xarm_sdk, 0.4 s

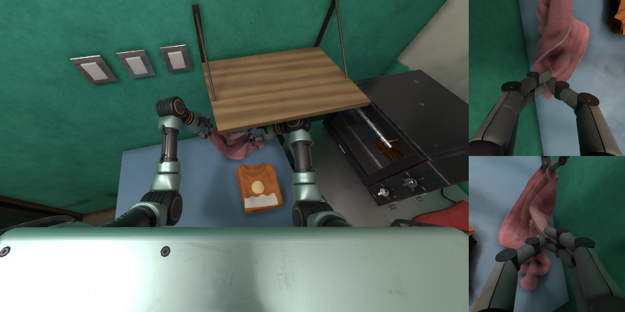R 584 -64 171, 35 70 -63, 84 7 54, 0, tips 0 -7 146, 12 4 147, -12 2 147. L 591 116 169, 30 -40 -87, -95 -2 -32, 0, tips 0 9 146, 12 -2 147, -12 -8 147. Base. Head 0 60. Camera 121 0 755, 50 0 -87, 0 -100 0
right.set_servo_cartesian([584.3, -63.9, 171.1, 139.3, -34.0, 120.6])
right.set_gripper_position(0)
right.move_thumb(0.0, -7.1, 145.7)
right.move_index(11.5, 3.5, 146.6)
right.move_middle(-11.5, 2.4, 147.1)
left.set_servo_cartesian([591.5, 116.3, 168.5, -160.0, -22.4, -96.8])
left.set_gripper_position(0)
left.move_thumb(0.0, 8.6, 146.0)
left.move_index(11.5, -1.9, 147.1)
left.move_middle(-11.5, -7.7, 146.9)
base.move(0.0, 0.0, 0.0)
head.move(-0.1, 60.1)

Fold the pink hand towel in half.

right.set_servo_cartesian([580.8, -60.7, 176.8, 140.7, -37.7, 116.5])
right.move_thumb(0.0, 17.5, 130.5)
right.move_index(11.5, -15.7, 135.9)
right.move_middle(-11.5, -18.4, 135.8)
left.set_servo_cartesian([586.0, 124.6, 180.1, -158.6, -22.2, -98.4])
left.move_thumb(0.0, -5.1, 139.4)
left.move_index(11.5, 8.7, 141.6)
left.move_middle(-11.5, 2.6, 142.4)
base.move(-0.2, -0.1, 0.0)
